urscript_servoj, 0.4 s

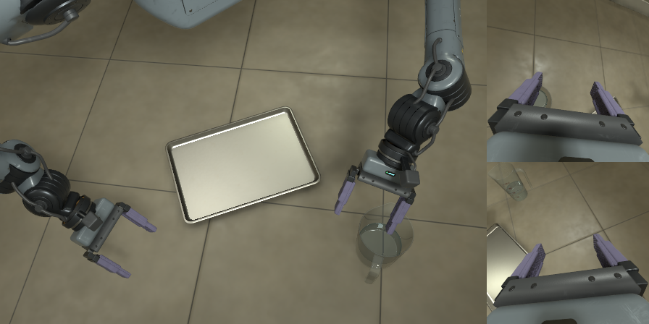R joints -38 77 -60 108 42 4 -141, 139 -369 260, 62 34 -71, 52 -85 5, 94. L joints 5 34 -43 106 -39 -28 -135, 364 32 301, 26 -63 -73, -80 -57 20, 94. Torso joints 57. Base. Camera 538 -275 1139, -43 20 -88, 56 82 -9
servoj([-0.6653, 1.3414, -1.0388, 1.8763, 0.7380, 0.0713, -2.4594]) # right
rq_move(0) # right
servoj([0.0905, 0.6018, -0.7526, 1.8550, -0.6864, -0.4961, -2.3526]) # left
rq_move(0) # left
set_torso([0.057])
set_base([0.000, 0.000, 0.0000])

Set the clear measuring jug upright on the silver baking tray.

servoj([0.2607, 0.4570, -0.8745, 1.5494, -0.6817, -0.6283, -2.4664]) # left
rq_move(98) # left
set_base([0.000, 0.000, -0.0001])
